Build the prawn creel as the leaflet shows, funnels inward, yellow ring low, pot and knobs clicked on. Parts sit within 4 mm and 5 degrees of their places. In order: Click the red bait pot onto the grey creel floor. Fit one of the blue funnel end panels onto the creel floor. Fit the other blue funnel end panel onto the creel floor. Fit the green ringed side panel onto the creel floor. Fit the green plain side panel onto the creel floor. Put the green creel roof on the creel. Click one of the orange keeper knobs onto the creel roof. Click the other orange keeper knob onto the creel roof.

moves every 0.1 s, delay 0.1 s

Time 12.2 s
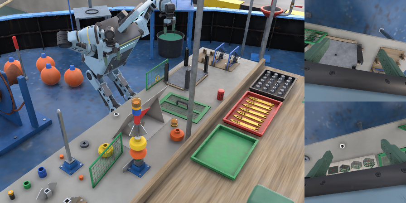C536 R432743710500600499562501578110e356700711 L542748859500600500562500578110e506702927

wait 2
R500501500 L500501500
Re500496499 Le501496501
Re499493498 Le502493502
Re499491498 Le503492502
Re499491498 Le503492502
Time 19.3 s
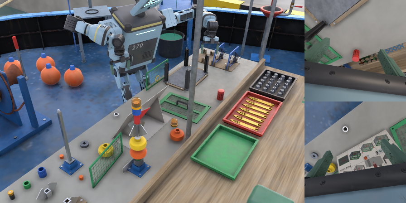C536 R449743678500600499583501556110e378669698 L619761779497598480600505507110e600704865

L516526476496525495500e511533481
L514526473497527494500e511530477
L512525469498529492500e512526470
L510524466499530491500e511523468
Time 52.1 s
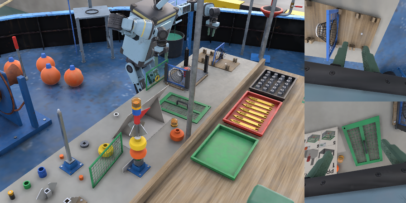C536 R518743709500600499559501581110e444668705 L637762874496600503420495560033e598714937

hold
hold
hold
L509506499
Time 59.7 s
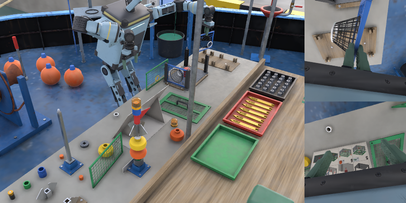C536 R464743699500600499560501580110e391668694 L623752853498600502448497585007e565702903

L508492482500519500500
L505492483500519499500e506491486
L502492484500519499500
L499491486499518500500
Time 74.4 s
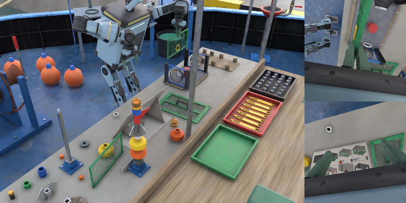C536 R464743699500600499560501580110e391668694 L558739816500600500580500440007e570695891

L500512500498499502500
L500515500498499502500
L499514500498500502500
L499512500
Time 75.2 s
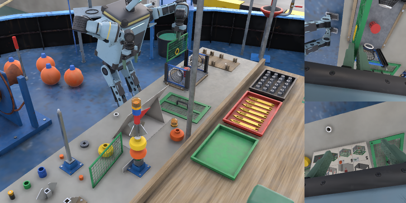C536 R464743699500600499560501580110e391668694 L558747817497600497580501440007e569699894

L498503498503500498500
hold
L500500499501500499500
hold
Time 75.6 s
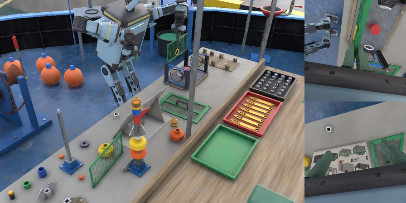C536 R464743698500600499560501580110e391668694 L557748816498600499580501440007e570699892

hold
L499511500
L499524499
L499535499
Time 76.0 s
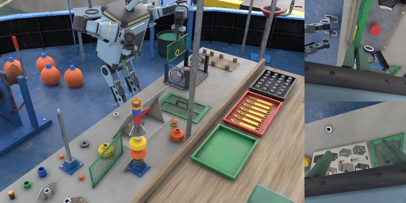C536 R464743699500600499560501580110e391668695 L557752816499600500580501440007e570700892

L500541500
L499545500e502515499
L499545500e502514497
L499544500e503515497
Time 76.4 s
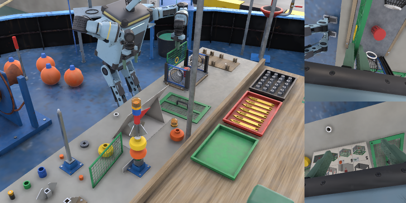C536 R464743699500600499560501580110e391668694 L557770816499600500580501440007e571706891

L500543500e502518496
L500535500e502513497
L500524500
L500514500
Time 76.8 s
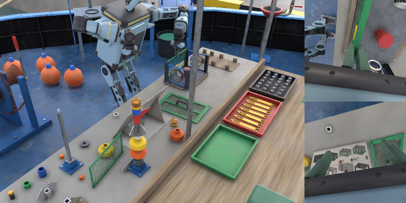C536 R465743699500600499560501580110e390668695 L557787816499600500580501440007e572713889

hold
hold
hold
L500501500500500500517
L500500500
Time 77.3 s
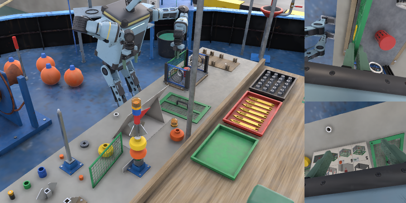C536 R464743699500600499560501580110e391668694 L557788816499600500580501440007e572714889

hold
hold
hold
hold
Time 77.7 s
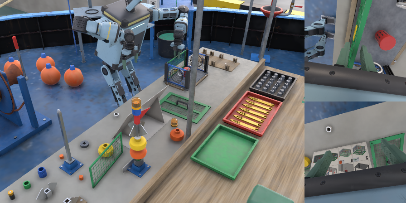C536 R464743699500600499560501580110e391668694 L557789816499600500580501440024e572714889

hold
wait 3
R512500502 L500489500
R526500505 L500477500
R540501507 L501467500
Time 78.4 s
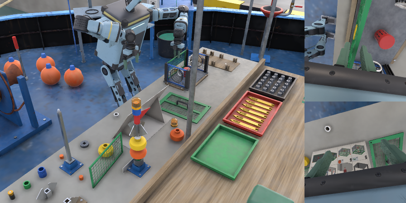C536 R468743699500600499560501580110e393667694 L557785816499600500580501440024e572713889

R550501509 L501462501
R554501510e557496497 L500466500
R555501511e553510492 L500476500
R554501510e549519490 L500487499
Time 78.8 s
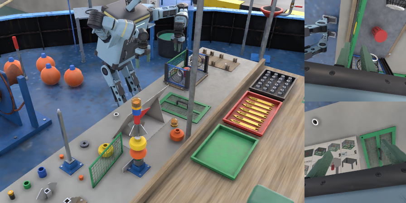C536 R486743702500600499560501580110e415661694 L557772816499600500580501440024e571708891

R551500510e546522492
R541500508501499499500e535519495
R529501505e525514498
R514500502e511509498
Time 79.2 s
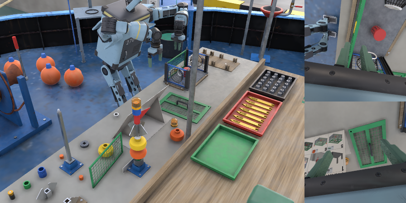C536 R507743705500600499560501580110e435669691 L557769816499600500580501440024e571707891

R504499501
hold
hold
hold
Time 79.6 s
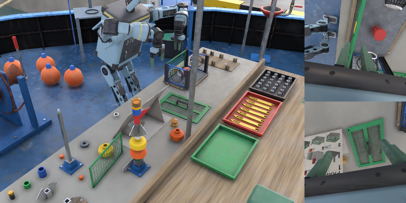C536 R511743706500600499560500580110e438671690 L557769816499600500580501440024e571707891

B501499500
B501495500
L500500500 B501491500
B501486500
B502483500
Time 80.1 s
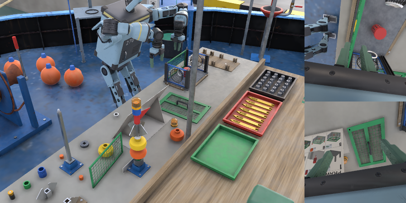C536 R510743703500600499560500580110e437671689 L556769814499600500580501440024e571707890

B502479500
B502476500
B503473500
B503471500
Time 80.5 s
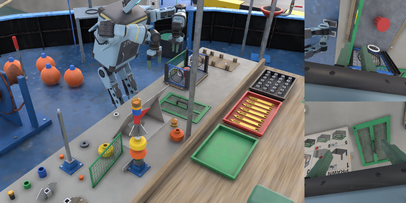C536 R505743697500600499560500580110e432671681 L552769807499600500580501440024e566707882

B503469500
B503466500
B504464500
B504463500
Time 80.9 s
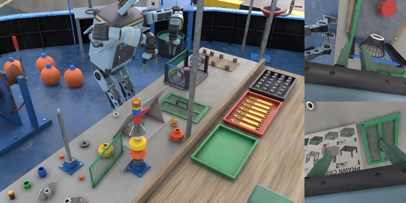C536 R497743683500600499560500580110e425671670 L544769794499600500580501440024e559707871

B504462500
B504461500
B504461500
B504462499
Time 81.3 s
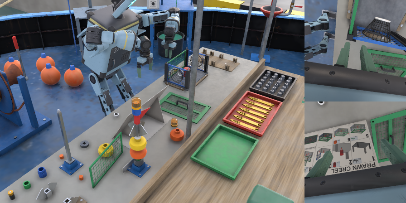C536 R489743669500600499560500580110e417671655 L535769779499600500580501440024e550707856

B504462499
B504463500
B503464500
B503466500
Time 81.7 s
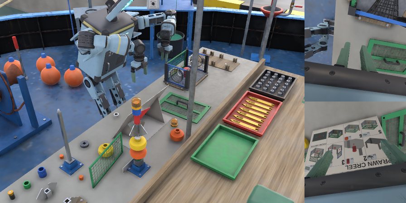C536 R480743655500600499560500580110e408671641 L527769765499600500580501440024e542707842

B503468500
B503471500
B503473500
B503476500
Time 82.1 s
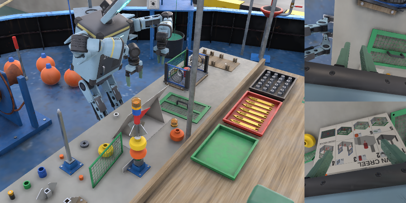C536 R473743644500600499560500580110e401671629 L520769754499600500580501440024e535707830

B502479500
B501483500
B501487500
B501490500
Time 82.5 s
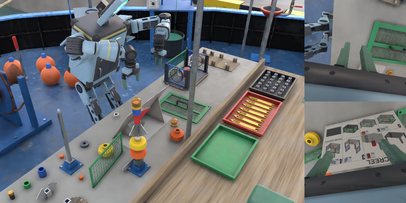C536 R468744636500600500560500580110e396671621 L515769746499600500580501440024e530707822

B501494500
hold
B500499500
B500496500
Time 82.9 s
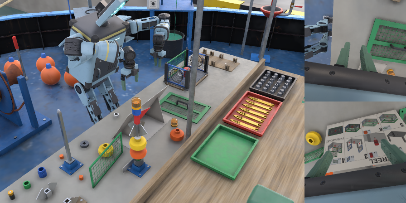C536 R467744634500600500560500580110e394671619 L514769744499600500580501440024e528707820

B501493500
B501490500
B502487500
B502485500
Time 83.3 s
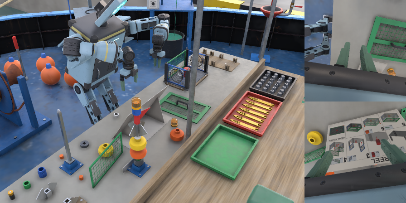C536 R465743631500600499560500580110e393671617 L512769741499600500580501440024e527707818

B502483500
B502480500
B503478500
B503476501
